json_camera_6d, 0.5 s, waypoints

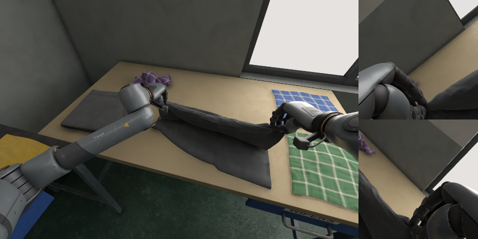R 298 21 488, -1 44 90, -3 -90 44, 0, tips 17 44 121, 25 58 125, 6 57 124, -13 52 121. L -71 -71 674, 9 42 90, -26 89 -38, 0, tips 17 -44 121, 24 -58 125, 6 -57 124, -13 -51 121. Base. Head 5 45. Camera 1286, 0 -70 -72
{"right": {"position": [0.298, 0.021, 0.488], "rotation": [-1.000, 0.023, -0.019, -0.029, -0.897, 0.442], "gripper": 0.000, "thumb": [0.017, 0.044, 0.121], "index": [0.025, 0.058, 0.125], "middle": [0.006, 0.057, 0.124], "ring": [-0.013, 0.052, 0.121]}, "left": {"position": [-0.071, -0.071, 0.674], "rotation": [0.962, 0.196, -0.189, -0.256, 0.888, -0.381], "gripper": 0.000, "thumb": [0.017, -0.044, 0.121], "index": [0.024, -0.058, 0.125], "middle": [0.006, -0.057, 0.124], "ring": [-0.013, -0.051, 0.121]}, "base": [0.000, 0.000, 0.000], "head": [0.086, 0.785]}

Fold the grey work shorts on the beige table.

{"right": {"position": [0.306, -0.039, 0.486], "rotation": [-0.998, -0.041, 0.040, 0.056, -0.855, 0.516], "gripper": 0.000, "thumb": [0.020, 0.064, 0.111], "index": [0.024, 0.042, 0.118], "middle": [0.006, 0.050, 0.121], "ring": [-0.013, 0.053, 0.121]}, "left": {"position": [-0.065, -0.094, 0.676], "rotation": [0.962, 0.197, -0.188, -0.264, 0.841, -0.472], "gripper": 0.000, "thumb": [0.020, -0.063, 0.112], "index": [0.023, -0.041, 0.118], "middle": [0.006, -0.049, 0.121], "ring": [-0.013, -0.052, 0.121]}, "base": [0.000, 0.000, 0.000], "head": [0.088, 0.785]}
